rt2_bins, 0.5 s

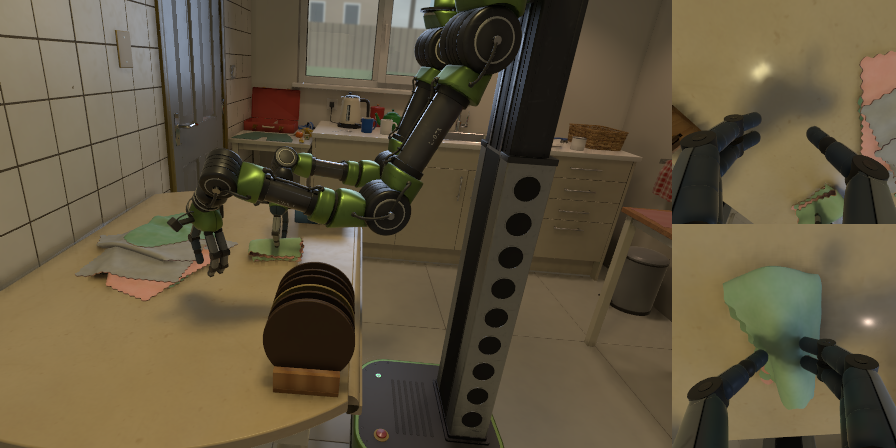R 519 -31 830, 0 0 -100, 0 -100 0, 34, tips 0 -26 146, 12 25 147, -12 25 147. L 618 299 903, 0 0 -100, 77 -64 0, 50, tips 0 34 145, 12 -33 147, -12 -33 147. Base. Camera 305 1119 1342, 3 -93 -36, -100 -6 6

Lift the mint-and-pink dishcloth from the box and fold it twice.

0 128 128 114 128 128 128 186 128 128 128 128 128 128 128 128 128 128 128 128 128 128 128 154 128 128 128 128 128 128 128 128 128 128 128 128
